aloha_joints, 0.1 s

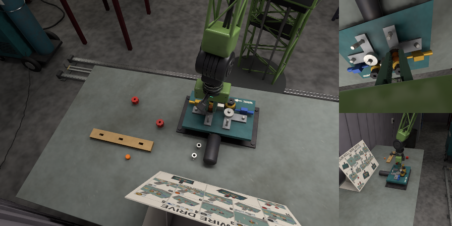R joints -13 51 110 0 19 -14, 802 168 929, 0 0 -100, 45 -89 0, 17. Torso joints 816. Base. Camera 1200 421 1648, -34 -42 -84, -67 73 -10
[-0.222, 0.897, 1.913, 0.004, 0.333, -0.247, 0.16, 0.816, 0.000, 0.000, 0.000]

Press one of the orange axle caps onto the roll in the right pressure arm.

[-0.221, 0.894, 1.915, 0.006, 0.333, -0.248, 0.07, 0.815, 0.000, 0.000, 0.000]
